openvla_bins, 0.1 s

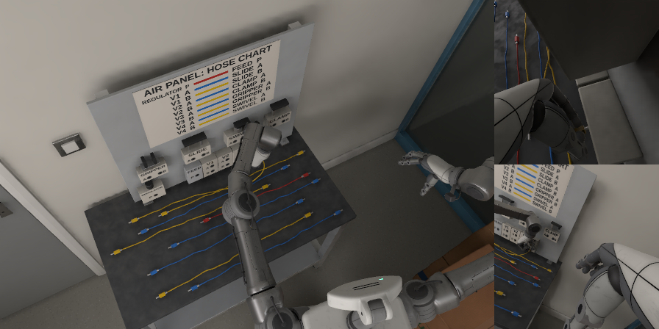R 549 43 1380, -29 37 88, -42 -88 24, 104, tips 9 -10 133, 25 112 135, 6 113 135, -11 113 131. L 47 -33 1802, 22 3 98, 70 -70 -14, 3, tips 17 -32 122, 20 -54 124, 7 -49 68, -11 -47 60. Base. Camera 1598, 2 -50 -87

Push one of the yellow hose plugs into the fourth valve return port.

128 128 128 128 128 128 255 128 128 128 128 128 128 128 128 128 128 128 128 129 129 128 128 128 128 0 128 128 128 128 128 128 128 128 128 128 128 128 128 128 128
